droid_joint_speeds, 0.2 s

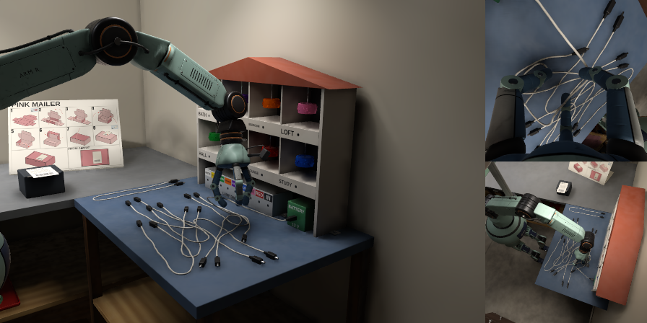R joints 3 55 62 159 -65 1, 601 -116 83, -13 -32 -94, -98 -7 16, 49, tips 0 -33 147, 29 15 147, -28 16 147. Torso joints 288. Base. Camera -17 -975 454, 58 78 -24, 80 -59 1

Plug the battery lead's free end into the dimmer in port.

[-0.02, -0.04, -0.02, 0.02, -0.07, 0.02, 0.65, 0.000, 0.000, 0.000, 0.000, 0.000, 0.000, 0.000, 0.000, 0.000, 0.000, 0.000, 0.000, 0.00]
